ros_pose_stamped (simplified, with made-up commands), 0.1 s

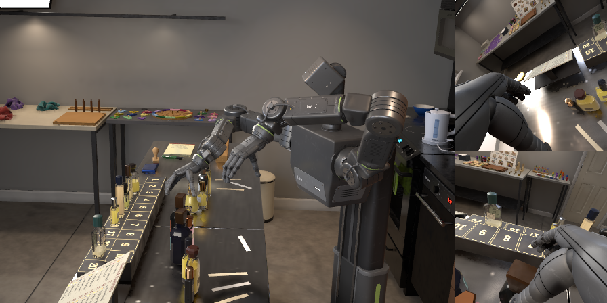R 494 -242 1117, 27 42 -86, 84 -54 0, 81, tips 12 -9 104, 17 88 105, 3 88 105, -11 89 102, -23 87 86. L 447 171 1307, 0 0 -100, -100 0 0, 81, tips 13 10 103, 18 -89 104, 3 -89 105, -11 -90 102, -24 -88 86. Base. Camera 1060 1531 1810, -37 -89 -28, -92 38 2
right_pose: {position: {x: 0.4938, y: -0.2420, z: 1.1175}, orientation: {x: -0.848, y: -0.462, z: -0.229, w: 0.124}}
right_gripper: {position: 0.0806}
right_thumb: {thumb_x: 0.0125, thumb_y: -0.0094, thumb_z: 0.1036}
right_index: {index_x: 0.0175, index_y: 0.0876, index_z: 0.1046}
right_middle: {middle_x: 0.0031, middle_y: 0.0884, middle_z: 0.1050}
right_ring: {ring_x: -0.0106, ring_y: 0.0888, ring_z: 0.1021}
right_little: {little_x: -0.0234, little_y: 0.0867, little_z: 0.0860}
left_pose: {position: {x: 0.4470, y: 0.1707, z: 1.3075}, orientation: {x: 0.708, y: -0.707, z: 0.000, w: 0.000}}
left_gripper: {position: 0.0806}
left_thumb: {thumb_x: 0.0126, thumb_y: 0.0103, thumb_z: 0.1033}
left_index: {index_x: 0.0177, index_y: -0.0890, index_z: 0.1043}
left_middle: {middle_x: 0.0034, middle_y: -0.0895, middle_z: 0.1053}
left_ring: {ring_x: -0.0106, ring_y: -0.0901, ring_z: 0.1021}
left_little: {little_x: -0.0237, little_y: -0.0878, little_z: 0.0858}
base: {forward: 0.0000, left: 0.0000, turn_left: 0.000}

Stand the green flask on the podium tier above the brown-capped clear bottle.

right_pose: {position: {x: 0.4941, y: -0.2416, z: 1.0674}, orientation: {x: -0.848, y: -0.462, z: -0.229, w: 0.124}}
right_thumb: {thumb_x: 0.0127, thumb_y: -0.0086, thumb_z: 0.1034}
right_index: {index_x: 0.0174, index_y: 0.0877, index_z: 0.1045}
right_middle: {middle_x: 0.0034, middle_y: 0.0879, middle_z: 0.1049}
right_ring: {ring_x: -0.0105, ring_y: 0.0888, ring_z: 0.1022}
right_little: {little_x: -0.0233, little_y: 0.0867, little_z: 0.0860}
left_pose: {position: {x: 0.4471, y: 0.1706, z: 1.3075}, orientation: {x: 0.708, y: -0.707, z: -0.001, w: 0.001}}
base: {forward: 0.0002, left: -0.0001, turn_left: 0.000}
